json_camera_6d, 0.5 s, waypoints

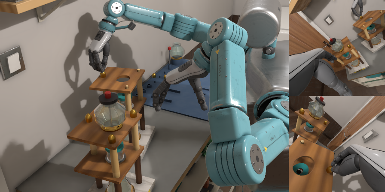R -158 -104 1294, 5 87 49, -65 40 -65, 0, tips 15 41 124, 24 53 125, 6 51 126. L 96 24 908, 6 87 50, 98 3 -17, 96, tips 15 12 123, 21 -106 124, 4 -106 125. Base. Camera 878, -6 -87 -50
{"right": {"position": [-0.158, -0.104, 1.294], "rotation": [0.760, 0.289, -0.582, -0.648, 0.402, -0.646], "gripper": 0.000, "thumb": [0.015, 0.041, 0.124], "index": [0.024, 0.053, 0.125], "middle": [0.006, 0.051, 0.126]}, "left": {"position": [0.096, 0.024, 0.908], "rotation": [0.164, -0.500, 0.850, 0.985, 0.033, -0.171], "gripper": 0.096, "thumb": [0.015, 0.012, 0.123], "index": [0.021, -0.106, 0.124], "middle": [0.004, -0.106, 0.125]}, "base": [0.000, 0.000, 0.000]}

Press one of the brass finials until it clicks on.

{"right": {"position": [-0.158, -0.087, 1.303], "rotation": [0.760, 0.287, -0.583, -0.648, 0.406, -0.645], "gripper": 0.000, "thumb": [0.017, 0.056, 0.119], "index": [0.022, 0.045, 0.123], "middle": [0.005, 0.043, 0.122]}, "left": {"position": [0.095, 0.024, 0.908], "rotation": [0.164, -0.500, 0.850, 0.985, 0.032, -0.171], "gripper": 0.096, "thumb": [0.015, 0.012, 0.123], "index": [0.021, -0.106, 0.124], "middle": [0.004, -0.106, 0.125]}, "base": [0.000, 0.000, 0.000]}
